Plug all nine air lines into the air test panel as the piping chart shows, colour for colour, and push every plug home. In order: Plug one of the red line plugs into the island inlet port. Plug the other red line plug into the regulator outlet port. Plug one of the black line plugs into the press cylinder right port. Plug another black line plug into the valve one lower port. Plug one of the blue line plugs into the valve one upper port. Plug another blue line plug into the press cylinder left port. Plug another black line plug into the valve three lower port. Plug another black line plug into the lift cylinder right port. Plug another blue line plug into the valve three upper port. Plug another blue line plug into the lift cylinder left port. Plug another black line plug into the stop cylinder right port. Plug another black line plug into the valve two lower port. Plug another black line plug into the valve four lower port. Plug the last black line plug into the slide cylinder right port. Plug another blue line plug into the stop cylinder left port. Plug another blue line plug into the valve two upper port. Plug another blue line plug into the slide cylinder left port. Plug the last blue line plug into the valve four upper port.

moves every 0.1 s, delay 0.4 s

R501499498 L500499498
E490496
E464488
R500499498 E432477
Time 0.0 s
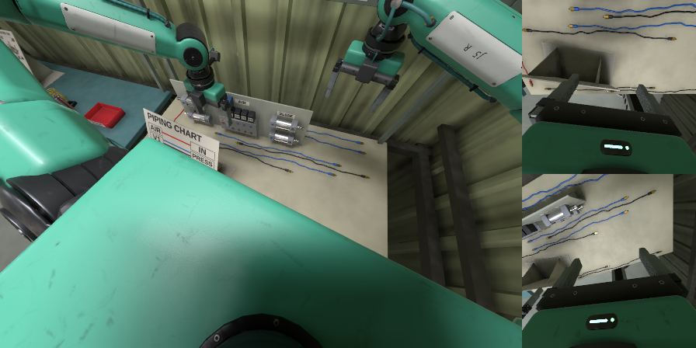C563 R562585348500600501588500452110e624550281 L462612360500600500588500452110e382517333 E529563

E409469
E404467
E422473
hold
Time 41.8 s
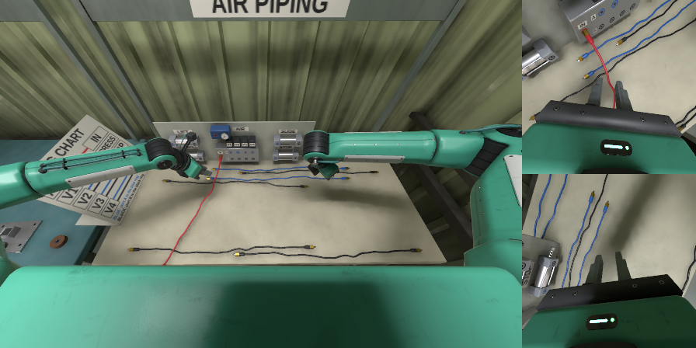C553 R563634351543587524549500413024e627567312 L446642358535587536570501429023e354572287 E500553

L491498479500520500500
L491498479500520500500
L491499479500520500500e496495492
L491499478500520500500
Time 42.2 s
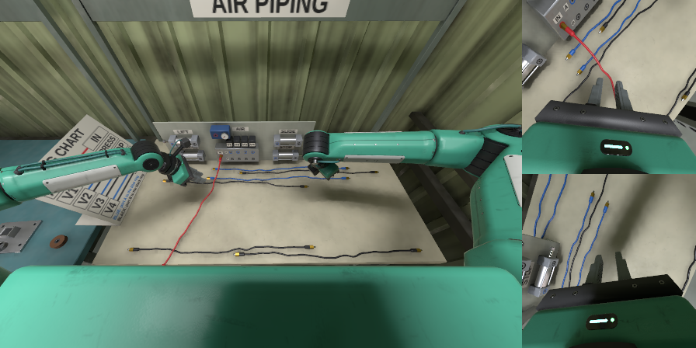C553 R563634351543587524549500413024e627567312 L443641349544586524547500412023e349570280 E500553

L491498478500519500500
L491498478500519500500
L491498479500519500500
L491498479500520500500
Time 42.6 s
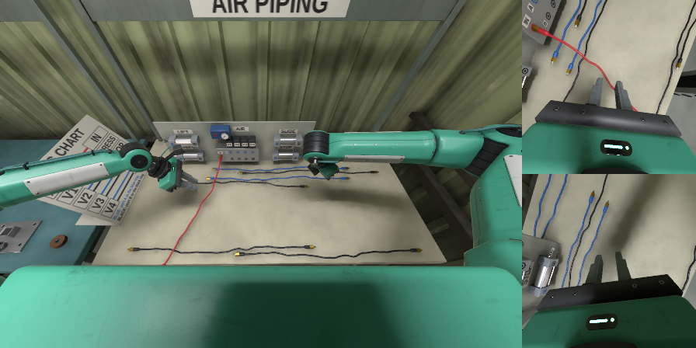C553 R563634351543587524549500413024e627567312 L439641340549586510519500402023e346567274 E500553

L491499478500520501500
L491501478500520501500
L492503477500520500500
L493505477500519500500
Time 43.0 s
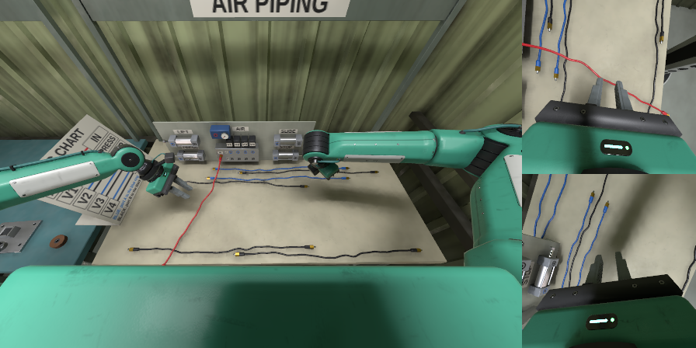C553 R563634351543587524549500413024e627567312 L434640331550586496491501400023e345566270 E500553

L494505477500519500500
L493506477500519500500e501500502
L493506477500519500500e502499504
L493506477500520501500
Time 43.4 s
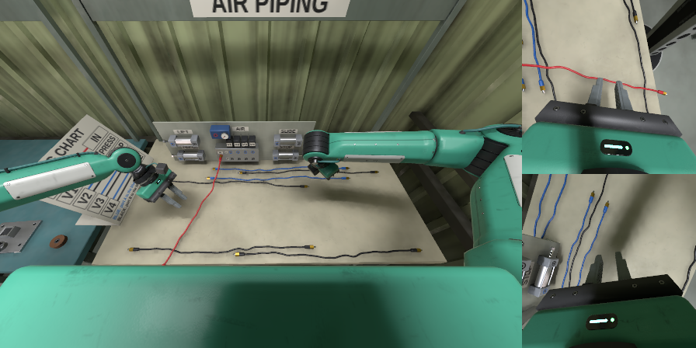C553 R563634351543587524549500413024e627567312 L430641322547586481461501408023e344566267 E500553

L494505477500520501500
L493506477500519500500
L493506478500519500500
L492506478500520500500
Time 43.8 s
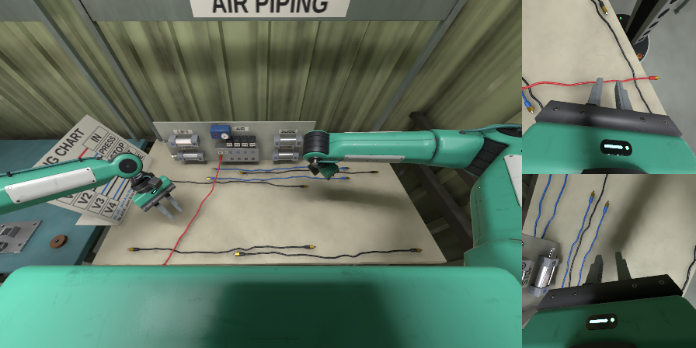C553 R563634351543587524549500413024e627567312 L427644313539586469437501422023e344566267 E500553

L493506478500520500500
L493506478500519501500
L493505478500519501500
L492505478500519500500
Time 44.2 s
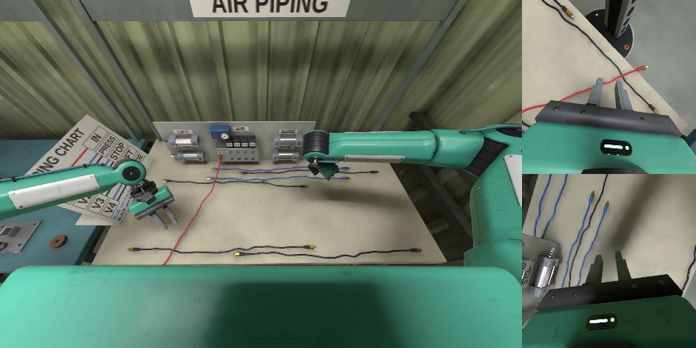C553 R563634351543587524549500413024e627567312 L424647303528587459417501444023e344567267 E500553

L492506478500520500500
L492506479500520500500
L492506479500520500500
L492506480500519500500e501499504
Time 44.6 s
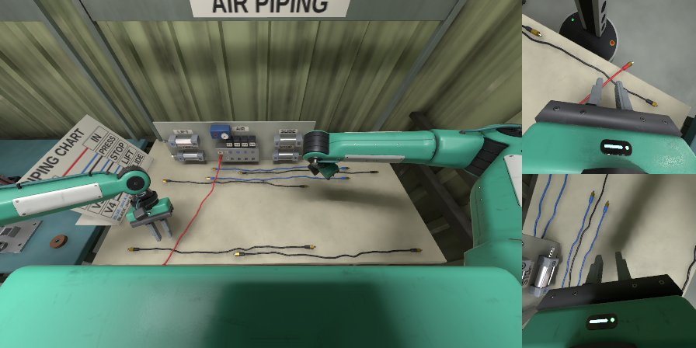C553 R563634351543587524549500413024e627567312 L420650294515587452404500471023e344568267 E500553

L493508480500519500500e502501505
L494509482500519500500
L495511482500518501500
L496511483500516501500
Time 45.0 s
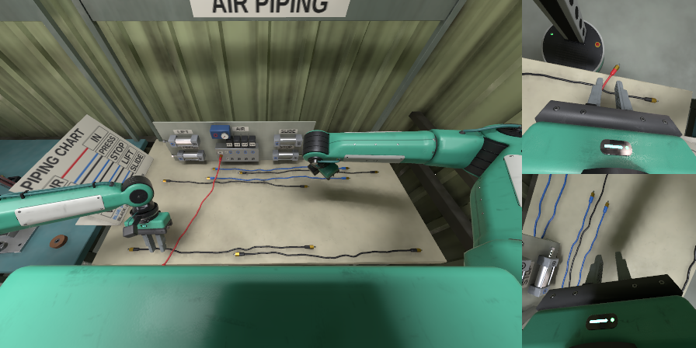C553 R563634351543587524549500413024e627567312 L416653285501587450400501500023e344569266 E500553

L497510486500512500500
L498507490500507500500
L499503495501503500500
hold
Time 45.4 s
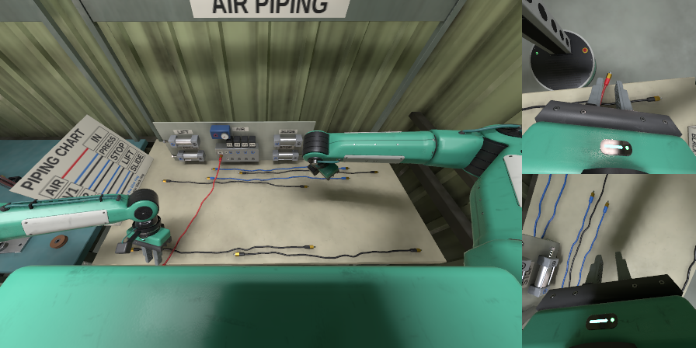C553 R563634351543587524549500413024e627567312 L414658278486586451404500527023e345571268 E500553

L501499498500500500500
L501499499
hold
hold
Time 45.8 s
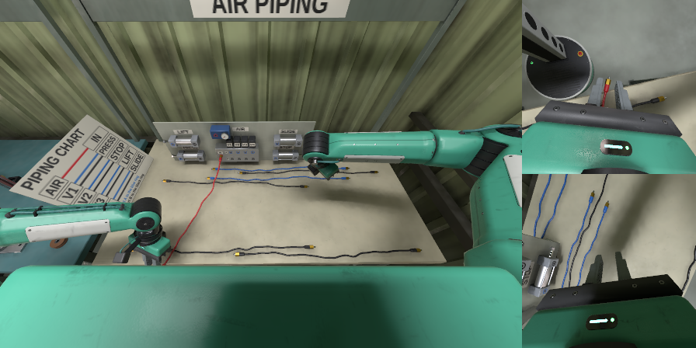C553 R563634351543587524549500413024e627567312 L413660275482587453407500536023e345573269 E500553

L500507499503502498500
L500515498507504497500
L501523498510506496500
L501527498511507495500
L501523499508505496500
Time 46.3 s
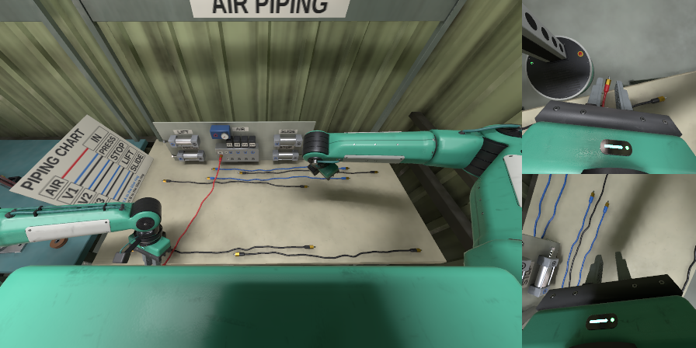C553 R563634351543587524549500413024e627567312 L413660274482586453407500536023e345573269 E500553

L500517499504503498500
L501510500
L501504499501500500500
L501501499
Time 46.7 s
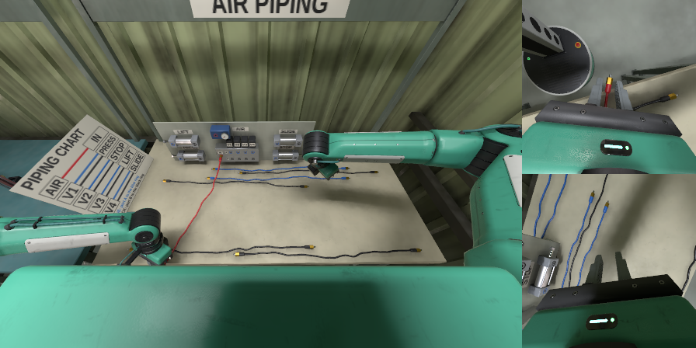C553 R563634351543587524549500413024e627567312 L413670274484593466410501544023e345575266 E500553

hold
hold
L500499500500500500476
hold
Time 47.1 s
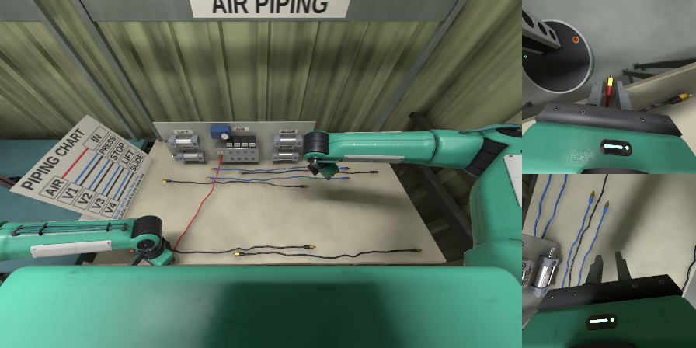C553 R563634351543587524549500413024e627567312 L413675274485594470411500546023e345576266 E500553

hold
hold
hold
L501494499
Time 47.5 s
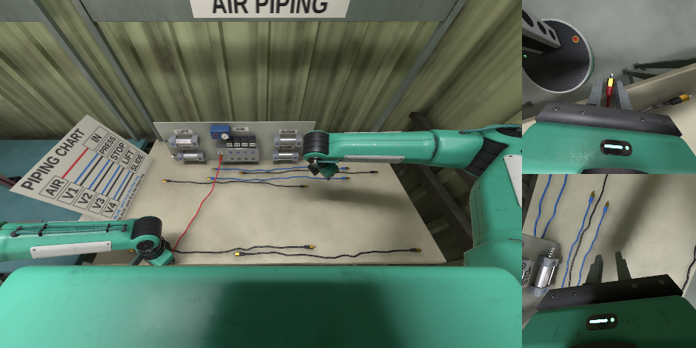C553 R563634351543587524549500413024e627567312 L413675274485594470411500546016e345576266 E500553

L501487499
L502475501
L503466503
L503463505
L503467504
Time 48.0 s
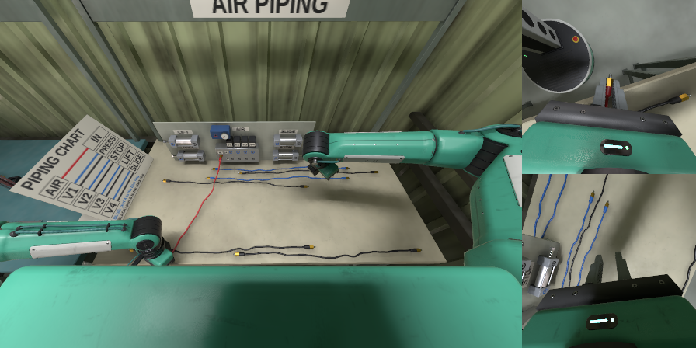C553 R563634351543587524549500413024e627567312 L413674274485594470411500546012e345576266 E500553

L502480502
L501492501
hold
hold
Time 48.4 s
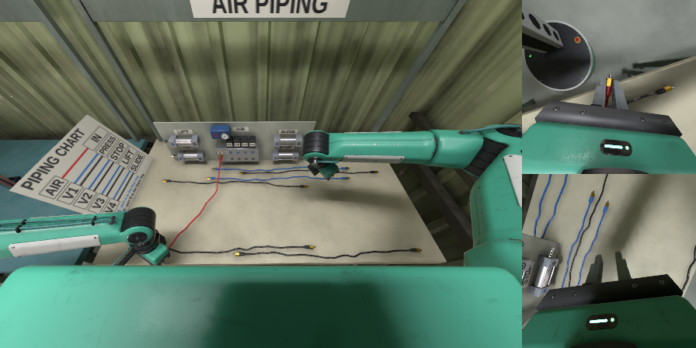C553 R563634351544587524549500413024e627567312 L414662276485594470411500546012e343571263 E500553

hold
hold
L504496502500498500500
L508493505500495500500
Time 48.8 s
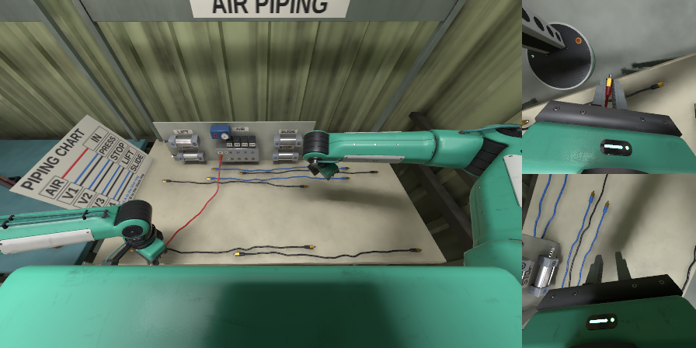C553 R563634351543587524549500413024e627567312 L414656277485594470411501546012e343570262 E500553

L513489510499490500500e504498515
L517486513498486499500
L519484516498483499500
L520484516498481499500
L519484515498481499500
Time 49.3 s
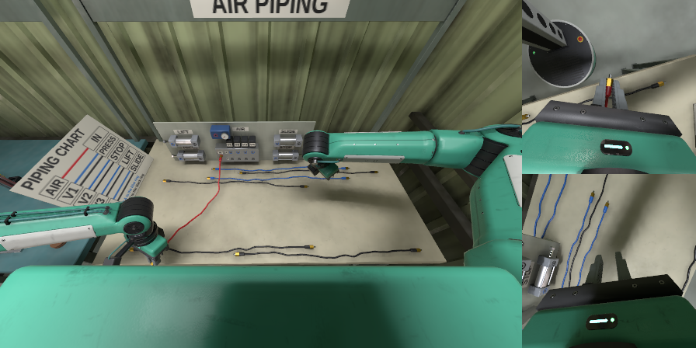C553 R563634351543587524549500413024e627567312 L416655279486594469409501541012e343570263 E500553

L519483515498481499500
L520483516498480499500
L520484516498481499500
L520484516499481499500
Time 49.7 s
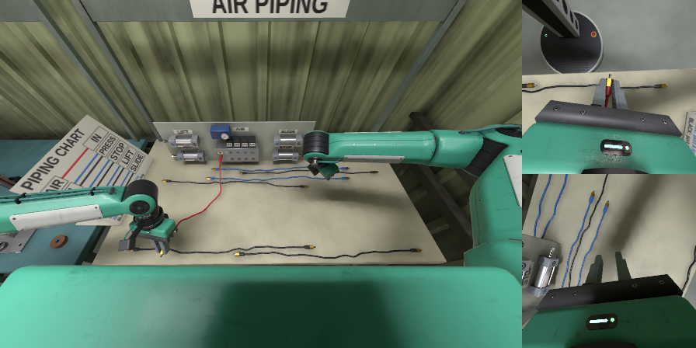C553 R563634351543587524549500413024e627567312 L424648286497593463401503516012e345569269 E500553

L520484517499480499500
L520485517498480499500
L520485518498481499500e505496513
L520485518498481499500
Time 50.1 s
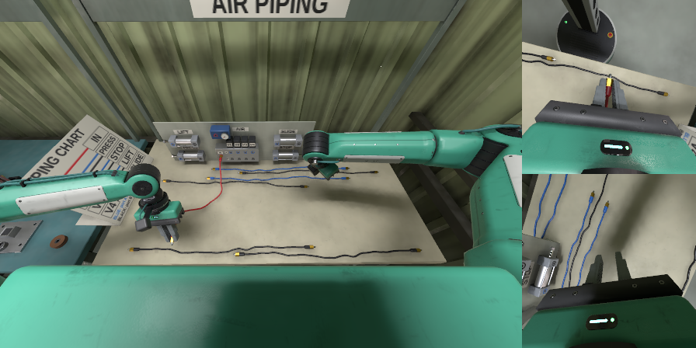C553 R563634351543587524549500413024e627567312 L434640294510592462401504484012e347568275 E500553

L521485518498481499500
L521486517498481499500
L520486518499481499500
L520486518499481499500
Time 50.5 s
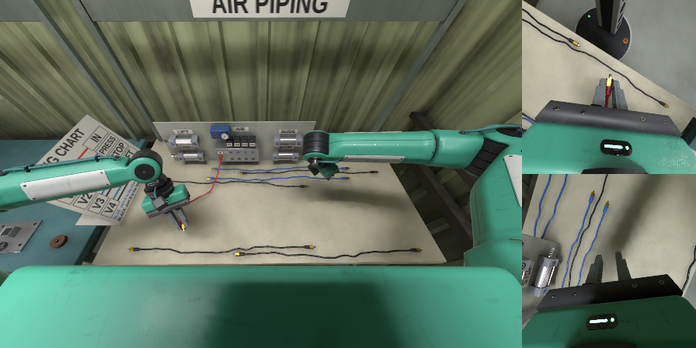C553 R563634351543587524549500413024e627567312 L441635301521591463409505459012e348567278 E500553

L520485518498481499500
L520485518498480499500
L520486518498481499500
L520485519499481499500e507494513
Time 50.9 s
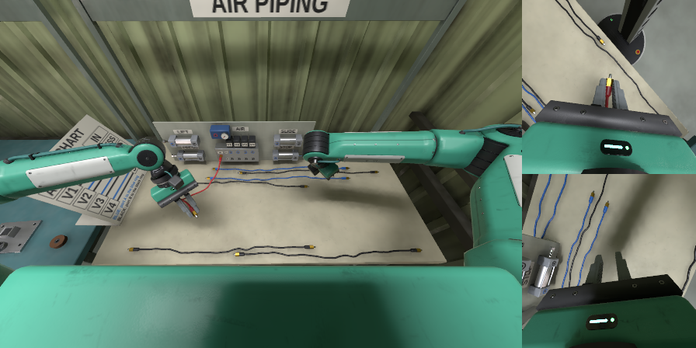C553 R563634351543587524549500413024e627567312 L450629309532589469424504435012e350567283 E500553

L520485519499481499500
L520486518498481499500
L519486518498480499500
L516488519499480499500
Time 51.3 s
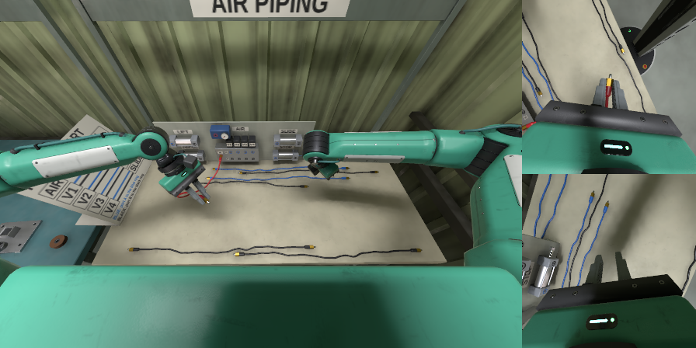C553 R563634351543587524549500413024e627567312 L458623317541588476447502415012e353566287 E500553

L512489519499481499500
L507492517500481499500
L503494517500481500500
L499496517500480500500
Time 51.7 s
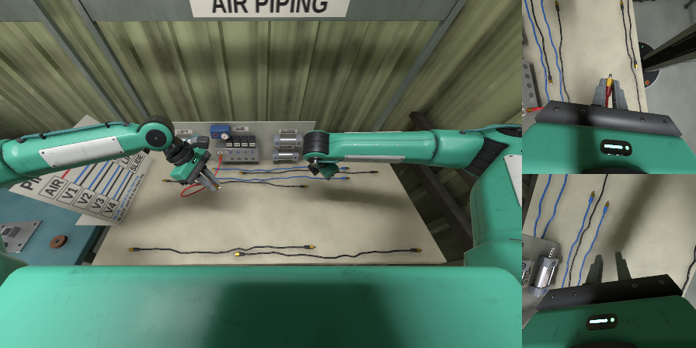C553 R563634351543587524549500413024e627567311 L466617326548587487474501404012e356564292 E500553

L498497517500480500500
L498497516500481500500e500495501
L499496517501481500500
L499496517501481501500
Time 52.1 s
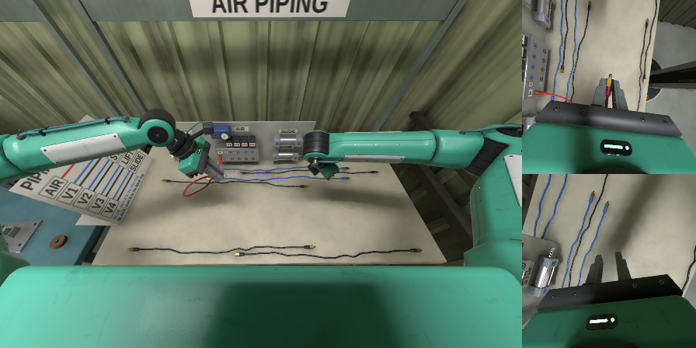C553 R563634351543587524549500413024e627567312 L469614334550587501502500400012e357563294 E500553

L498497516500480500500
L497497517500480500500
L497497516500481500500
L497496516500481500500
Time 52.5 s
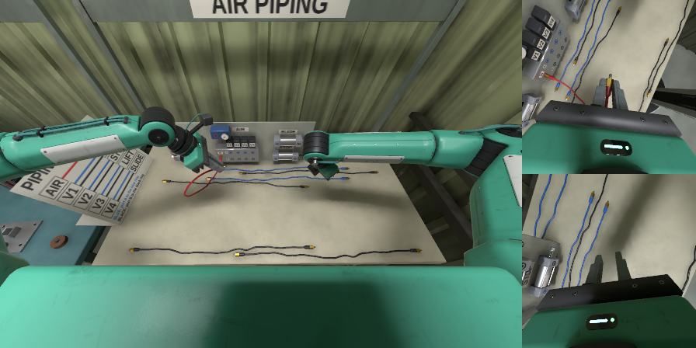C553 R563634351543587524549500413024e627567312 L468613342548586516531500405012e357562294 E500553

L497496517500481500500
L497497517501480501500e508496511
L496498516501480501500
L495499514500481500500
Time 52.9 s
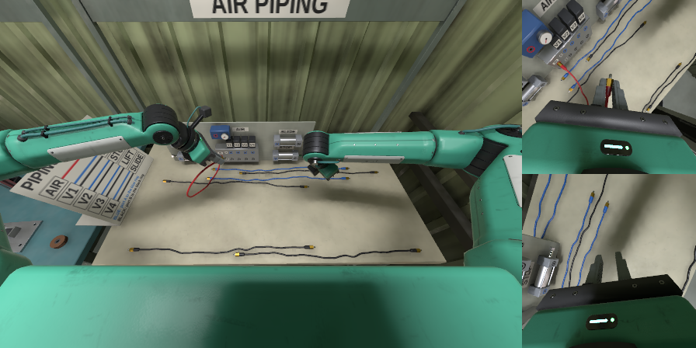C553 R563634351543587524549500413024e627567312 L467612350540587530560499420012e359562297 E500553

L493501513500481500500
L491503513500480500500
L490504513500480500500
L489504513500481500500
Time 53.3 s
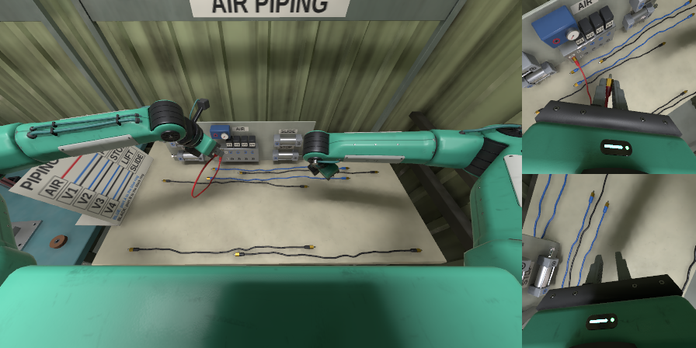C553 R563634351543587524549500413024e627567311 L465611357531586540578500438012e362560300 E500553

L490504512500481501500
L490504512500481501500
L490505513500482500500e509502509
L491507514500485500500e509500509
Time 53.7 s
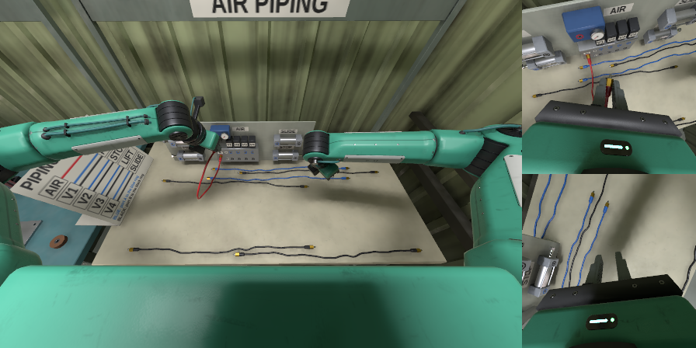C553 R563634351543587524549500413024e627567311 L461613363519587546593500463012e364562303 E500553

L492510516501488500500
L493514518501493500500
L496516517500497500500
L497512513
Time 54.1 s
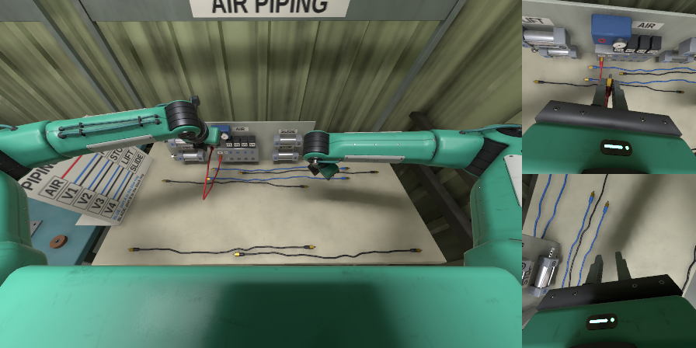C553 R563634351543587524549500413024e627567311 L457615369505587549599500490012e367563306 E500553

L499507508
L499503503
hold
L500499498
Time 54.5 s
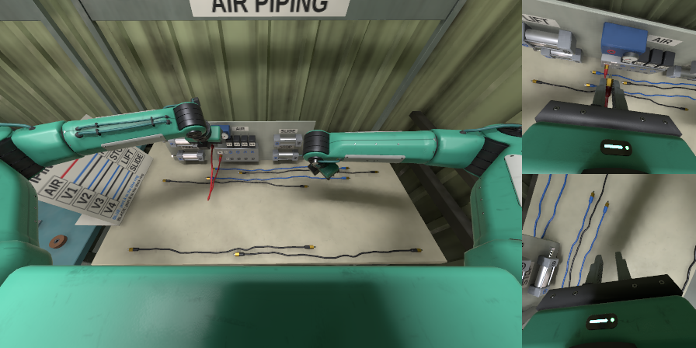C553 R563634351543587524549500413024e627567311 L454621377500587550600500499012e370565309 E500553

hold
hold
hold
hold
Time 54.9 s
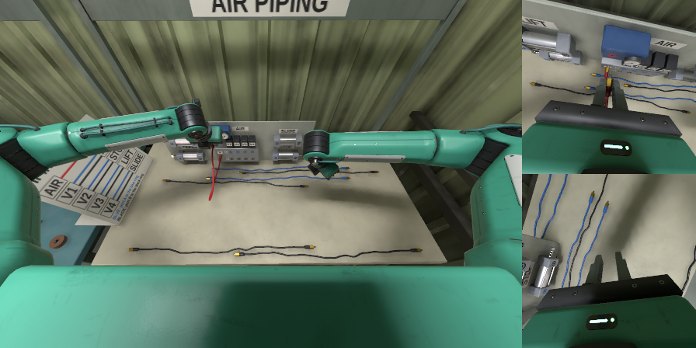C553 R563634351543587524549500413024e627567311 L454623379500587550600500499012e371566309 E500553

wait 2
L500499503
L499498508
L499498513
L499497516
L500498515
L500498513
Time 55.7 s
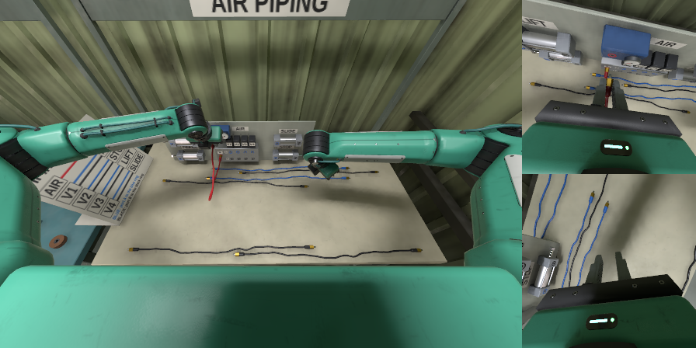C553 R563634351543587524549500413024e627567311 L454623379500587550600500499012e371566309 E500553

L500499511
L500499510
L501498508
hold
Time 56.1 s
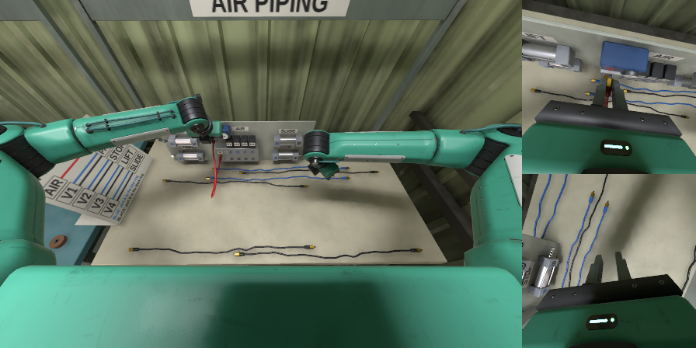C553 R563634351543587524549500413024e627567311 L454622386500587550600500499012e373566311 E500553

L500498506
hold
hold
hold
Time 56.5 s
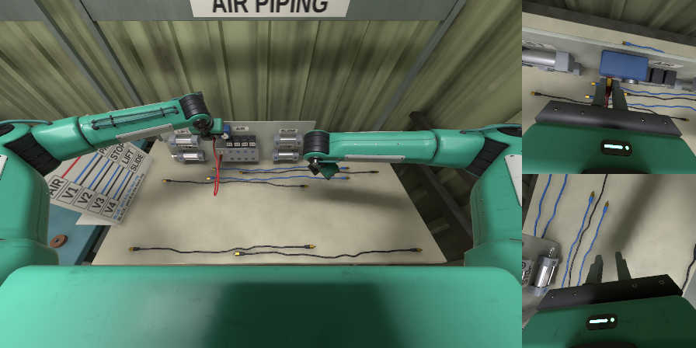C553 R563634351543587524549500413024e627567312 L454623389500587549600500499012e375567313 E500553

L501497500e501497501
L501497497
L501497496
hold
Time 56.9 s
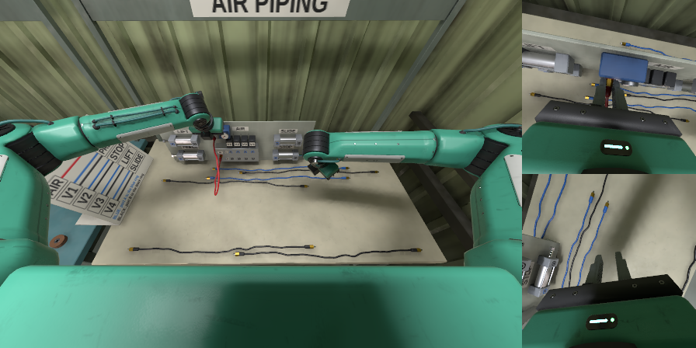C553 R563634351543587524549500413024e627567312 L453623390500587549600500499012e375567313 E500553

hold
L501497499
L501497502
L501497504
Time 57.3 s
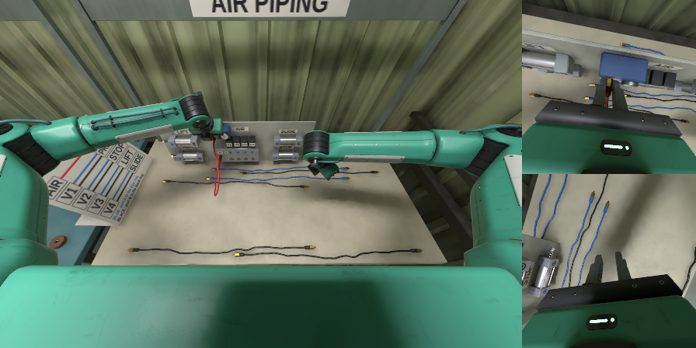C553 R563634350543587524549500413024e627567311 L453623389500587550600500500012e375566312 E500553

L501497506
hold
hold
L500497501
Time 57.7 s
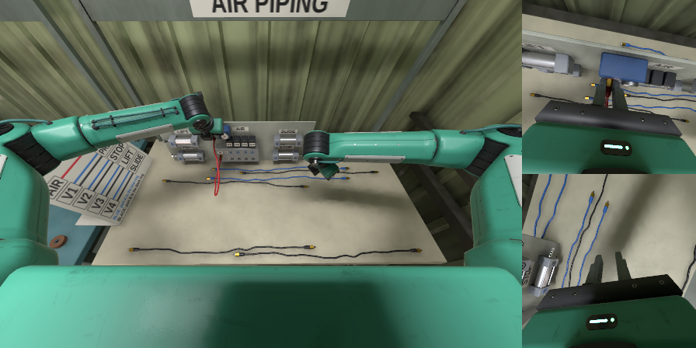C553 R563634351543587524549500413024e627567312 L454623390500587549600500499012e375566313 E500553

L500497497
L500497496
hold
hold
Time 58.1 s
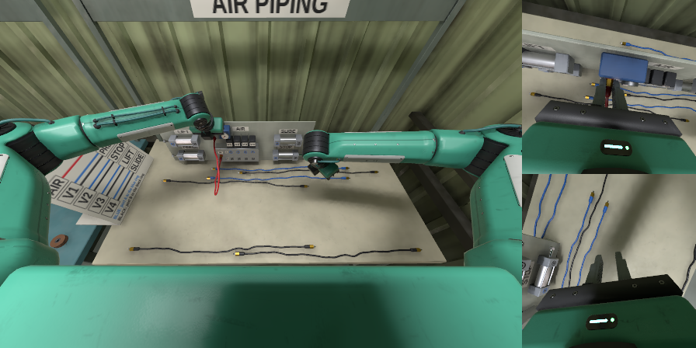C553 R563634351543587524549500413024e627567312 L454623390500587549600500499012e376566314 E500553

R498503499500502500500 L501497497500500500514
R496510501500506500500 L501496496500500500506
R492518504500510500500 L500493495
R489525507500515500500 L499490492
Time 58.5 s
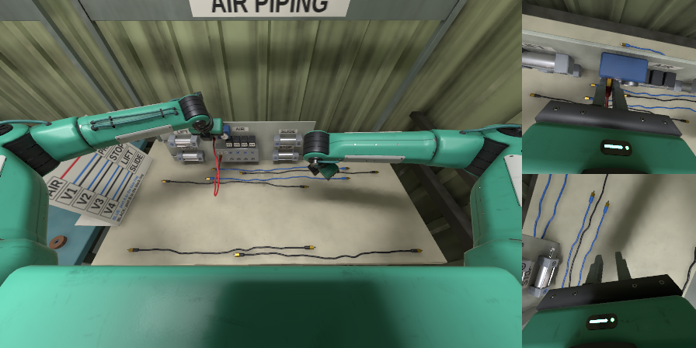C553 R563634350543587524549500413024e627567311 L453623389500587550600500499012e375566312 E500553

R487528508500518500500 L498484484500498500500
R486529507501519500500 L496480475500496500500
R486529506501518499500 L492481468500492500500e492490493
R486528506501517500500 L488487466500487501500e492493493
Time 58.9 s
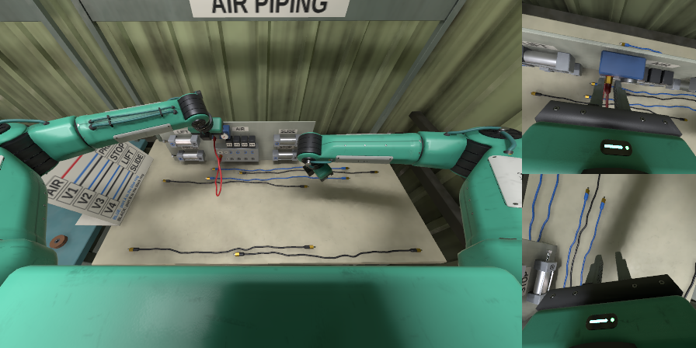C553 R560642353546587517536500407024e620572315 L453620387500587550600500499018e374565312 E500553

R488523505500514500500 L483498472500483501500e494500494
R492518504500510500500 L477507481500481500500e495503494
R496511503501505500500 L471515490499480500500
L468519495499480500500
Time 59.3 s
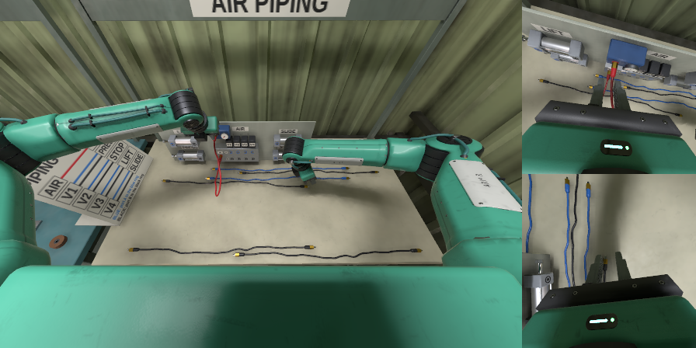C553 R555653356550586506512500401024e612579319 L451613377496586550600500508018e370563309 E500553

R500499499 L467521497500480500500
R500499499 L466522497500480500500
L467522498500481500500
L467522498500481501500e496508494
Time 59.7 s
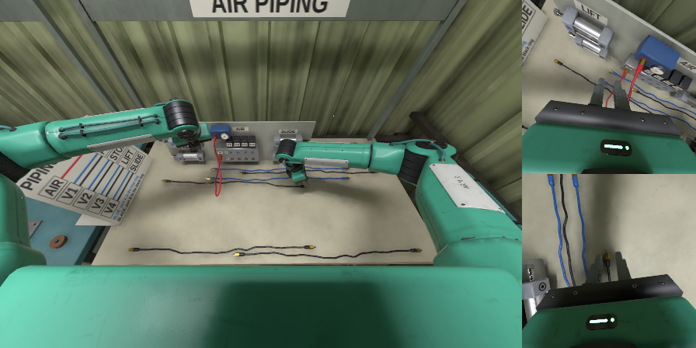C553 R552660358550586500499500400024e606585321 L440618371482587547593500536018e367563305 E500553

L466521498500480501500e496507494
L467521497500481500500e496506494
L468521496500481500500
L468521496500481500506
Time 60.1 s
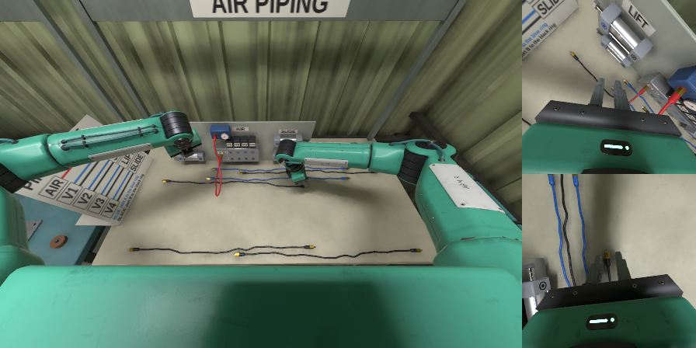C553 R551660358550586500500500400024e606586321 L426628370470587539579500561018e364568301 E500553

L468520497500481500500
L468521497500480500500
L468521497500480500500
L469522496500481501500
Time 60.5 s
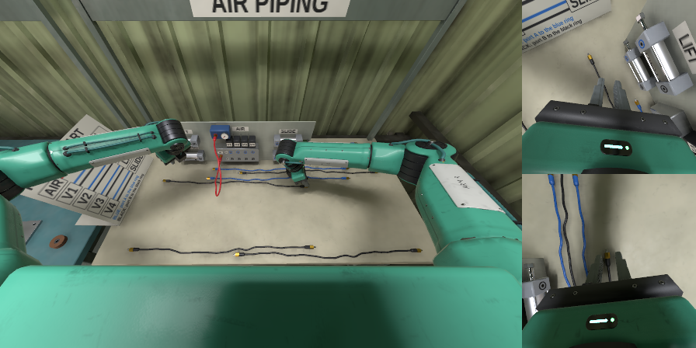C553 R551660358550586500500500400024e606585321 L411637369459587529558500581018e361571298 E500553

L473523497500483501500e502507500
L478524497501485500500
L486522498501489500500
L493519497500494500500
